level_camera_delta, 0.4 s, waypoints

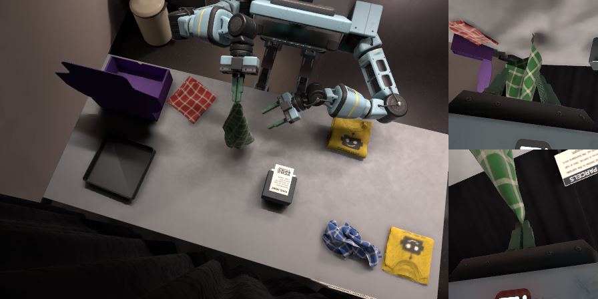R 3 876 441, -10 39 -92, 97 -18 -18, 3. L 127 1185 500, -84 47 -27, 31 1 -95, 59. Base. Camera 2142, -4 95 30, 100 4 0

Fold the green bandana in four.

R498493501498512470503 L503499501 B501500500
